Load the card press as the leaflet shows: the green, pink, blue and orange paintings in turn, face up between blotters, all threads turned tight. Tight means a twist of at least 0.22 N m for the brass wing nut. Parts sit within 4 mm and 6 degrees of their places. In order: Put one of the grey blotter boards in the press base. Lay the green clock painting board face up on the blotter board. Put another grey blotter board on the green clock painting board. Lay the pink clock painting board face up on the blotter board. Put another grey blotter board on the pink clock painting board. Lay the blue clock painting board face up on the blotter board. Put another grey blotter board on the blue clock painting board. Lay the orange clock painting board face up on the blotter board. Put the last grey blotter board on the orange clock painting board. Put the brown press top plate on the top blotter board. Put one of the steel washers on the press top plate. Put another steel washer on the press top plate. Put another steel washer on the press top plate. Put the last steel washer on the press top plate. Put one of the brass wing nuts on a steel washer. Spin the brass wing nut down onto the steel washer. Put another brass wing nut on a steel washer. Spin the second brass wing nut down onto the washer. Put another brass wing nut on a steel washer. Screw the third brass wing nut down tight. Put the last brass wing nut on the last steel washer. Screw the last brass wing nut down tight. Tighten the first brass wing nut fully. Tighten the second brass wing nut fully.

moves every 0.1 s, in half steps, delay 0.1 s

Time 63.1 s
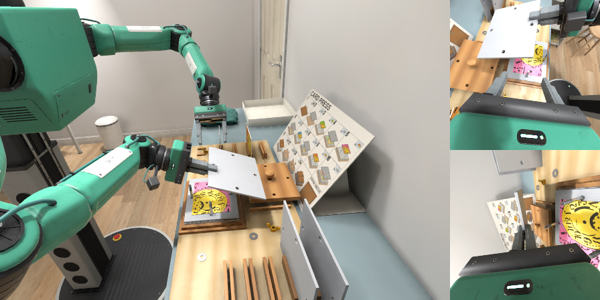C531 R484599382595532503468595499004e423556291 L482599426503572430400500496075e446525543

R412560516502500456500e467580533
R434550514501500466500
R461538510500500478500
R479524506499500488500
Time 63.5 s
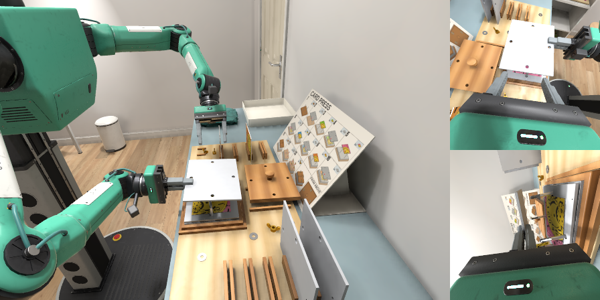C531 R467611385600504504496600500004e415573297 L482599426504572430400500495075e446525543

R492514501499500494500
hold
hold
R498498502
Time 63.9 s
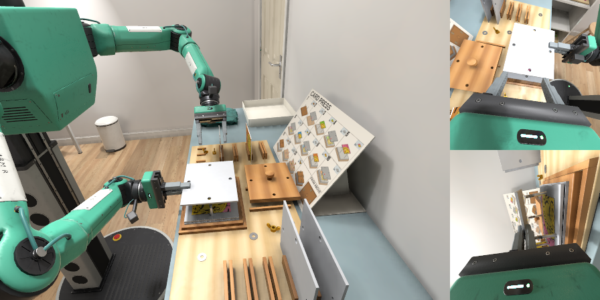C531 R466614386600501504499600500004e414576299 L482599426503572430400500495075e446525543

hold
hold
R500498500500500498500
hold
R498498500
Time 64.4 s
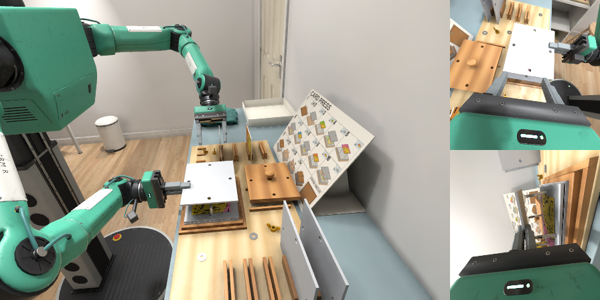C531 R466614386600500504500600500004e414577299 L482599426503572430400500496075e446525543

L497498506500500500460
L498496518498500500460
R498500500 L500494538494500499460
R498502502 L504492565490500499479
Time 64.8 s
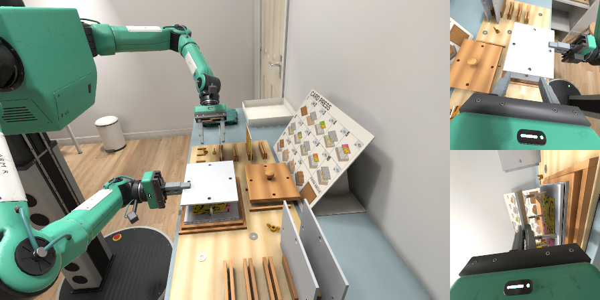C531 R466614386600500504500600500004e414577299 L482599427503571430400500495051e445526545

R498504502 L505490591486500499500
R500504502 L506488609484502498500
R500504502 L507488617482502498500e415536574
R498506500 L509488617480500498500
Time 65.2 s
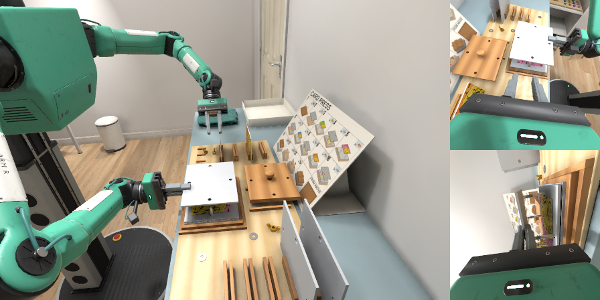C531 R466615386600500504500600500004e414577300 L484597445504565424400501496030e431533559

R498508500 L507492615482500500500
R498506500 L505504611484500500500
R498504500 L504522603488502499500
R498502498 L501544591492502499500
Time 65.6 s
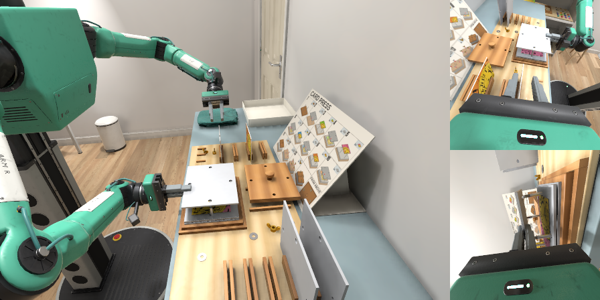C531 R466617386600500504500600500004e414578300 L486597472504554416400501496030e412540573

R498502498 L499554574496500500500
L497552554e488514503
L497536534
L499516514
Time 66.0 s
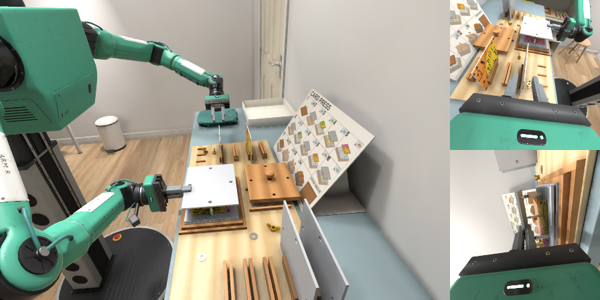C531 R466617386600500504500600500004e414578300 L486606486504551414400501496030e408543574

L498506504
hold
hold
hold
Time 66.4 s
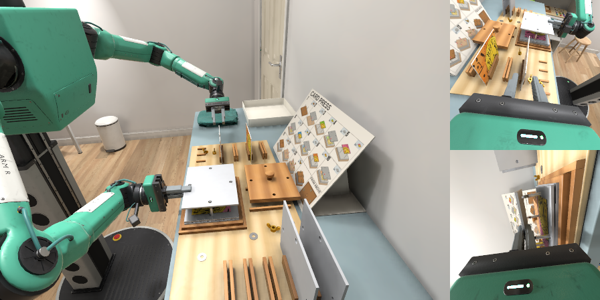C531 R466617386600500504500600500004e414578300 L486609488504552414400501496030e407544574

hold
hold
R498498498 L498498498
R498500496
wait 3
R498502500 L499500492
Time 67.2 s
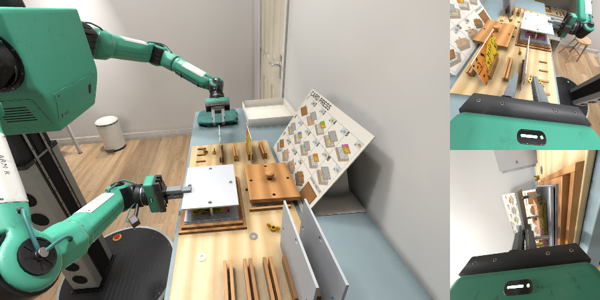C531 R466617385600500504500600500004e413578300 L486609488504552414400501496030e407544574

R498506500 L500504484
R498514500500500502500 L500512474
R498520498501500506500e506500505 L501518466498500500500
R498524498501500510500 L501520464
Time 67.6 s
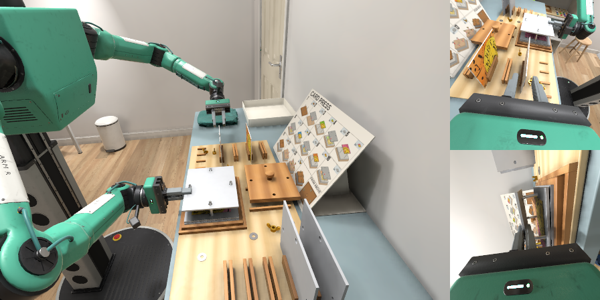C531 R466620386600501504499600500004e413579300 L486611484504551414400501496030e409545573

R500522500499500510500 L501516468
R498516500499500508500 L498508478
R498510500499500506500 L497502488500500500470
hold
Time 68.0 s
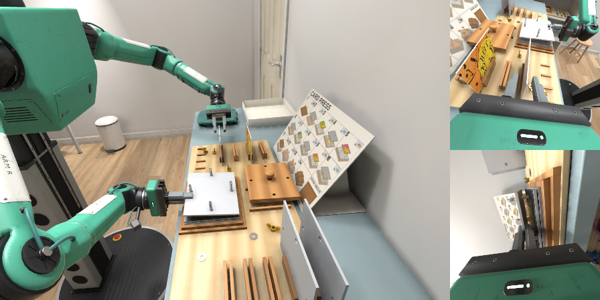C531 R466624385600509504491600500004e414579301 L487614478503551414400501496018e412548570

hold
hold
R498498500500500500510
R498498500500500500509
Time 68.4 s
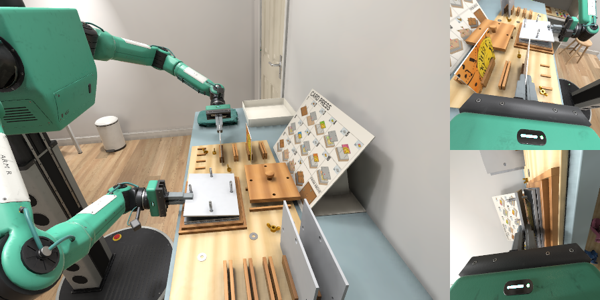C531 R466625386600509504491600499006e414579301 L486614478503551414400500496001e412548570

hold
hold
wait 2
R494500497 L500490500
R486500499 L500454500
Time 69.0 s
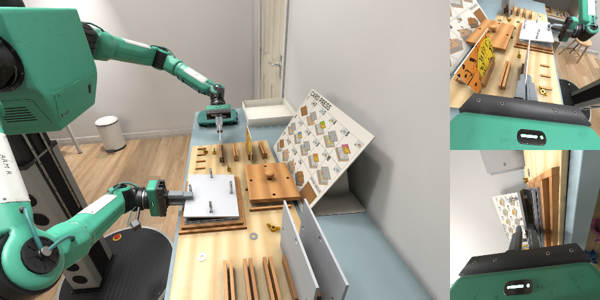C531 R466625385599509504491600499013e414579301 L486614478503551414400500497001e412548570

R476498498 L500412496
R464496497 L500394480
R458492496 L498398460e514454505
R462480498 L500412434500500502500
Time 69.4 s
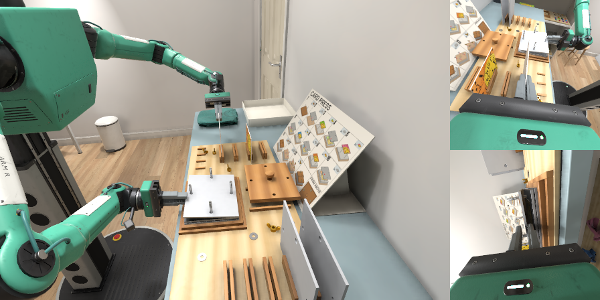C531 R460624385599509504491600499013e412579300 L487597476503551414400500496001e411542572

R472462497500500500517 L504426414499500510500
R486440499500500498500e505482486 L511444407498500524500
R498422500e513476485 L519456409496500538500
R510410501501502494500e515474487 L522472416497500552500
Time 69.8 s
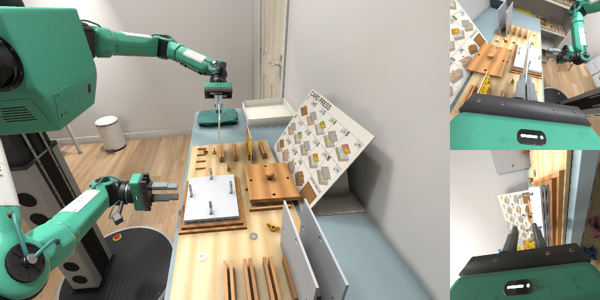C531 R456613385600509504491600499030e411576297 L489582456496550413401484496001e424535565

R516406502501502490500e515476489 L524486420498500560500
R518412504501500488500e517476494 L524496422498500564500
R518426506499500490500e518480496 L522502422498500566500
R514446503499500492500e514486499 L516508421498500566500
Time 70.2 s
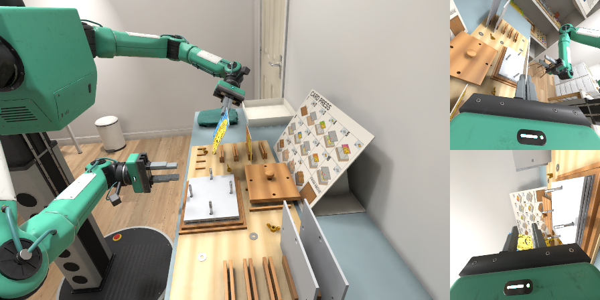C531 R459597386600503503497600500030e413573295 L494581442476543413416446497001e437536552

R508466503501500494500 L512512421496498564500
R502482500 L507516422496498564500
L503520422498500566500
L497524423498500564500
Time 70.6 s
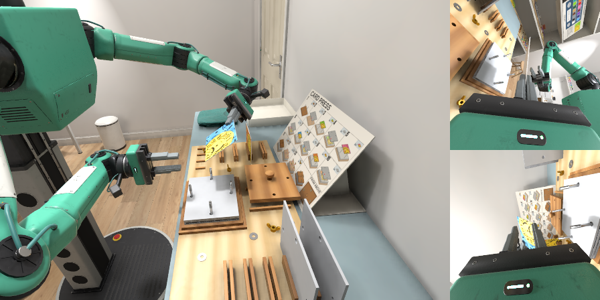C531 R461590386600500503500600500030e415571295 L497584425460525412450413498001e448543532

L491526425498500562500
L488522439497498552500
L486516452498498540500
L491510473500498524500
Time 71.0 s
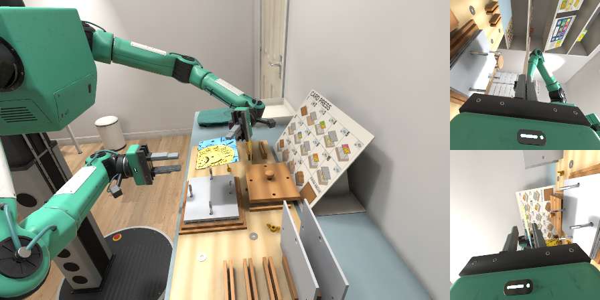C531 R461590386600500503500600500030e415571295 L496590410454505412490400499001e452553514

L493504487499500512500
hold
hold
hold
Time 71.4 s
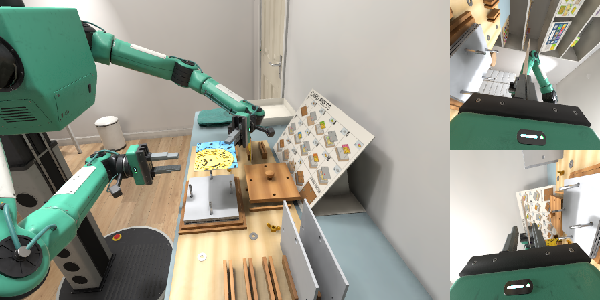C531 R461590386600500503500600500030e415571295 L495591407453501412499400500001e452557509

hold
hold
R498498504 L498498504
hold
R498498504
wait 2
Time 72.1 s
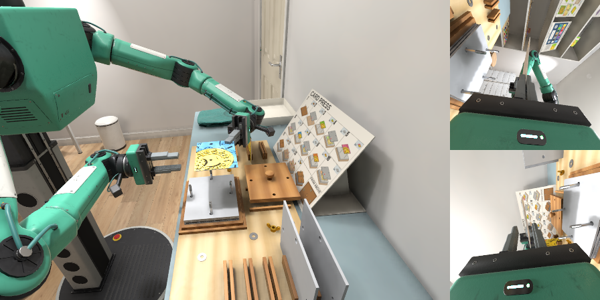C531 R461590386600500503500600500030e415571295 L495591408453501412499400500001e452557510

R506498503
R516498504
R534498503500500498500
R550498505
R554500505e524484504
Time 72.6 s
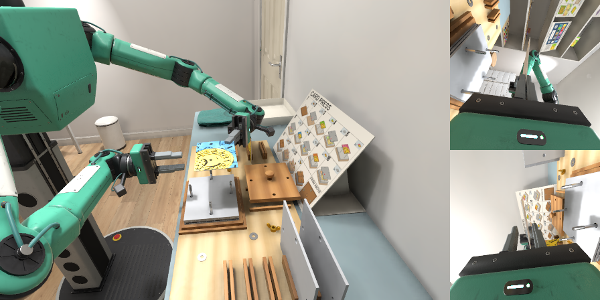C531 R465590387600499503501600500030e416570296 L495591408453501412499400500001e452557510

R548498505e524484504
R532498503 Le505492494
R516498502500500500470 L496496502
hold
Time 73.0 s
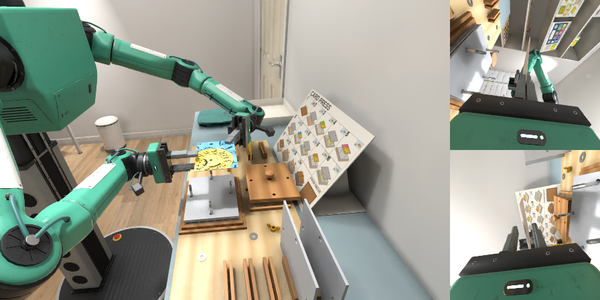C531 R476591387600499503501600500030e420568296 L495591408453501412499400500001e452555510

hold
hold
L498498502500500500529
hold
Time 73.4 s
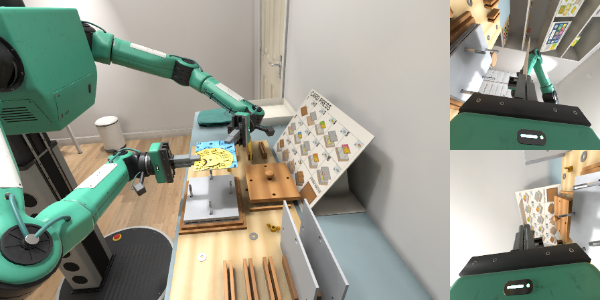C531 R476590387600499503501600500001e420568296 L495591408453501412499400500001e452555510

hold
R498498502
hold
L498498504
L499498506
